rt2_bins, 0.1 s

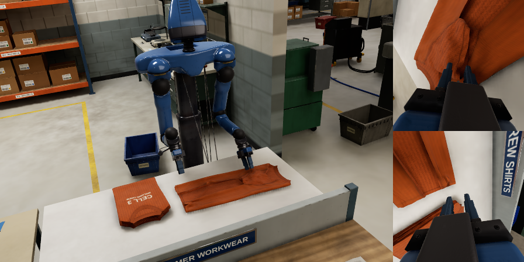R 464 -246 1005, 57 0 -82, 82 -6 57, 29. L 388 221 851, 61 1 -79, -72 -42 -56, 31. Base. Camera 1969 -610 2022, -85 27 -45, 34 94 -8

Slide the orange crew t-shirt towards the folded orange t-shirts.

0 128 128 128 128 128 128 177 124 128 131 124 132 135 163 128 128 128
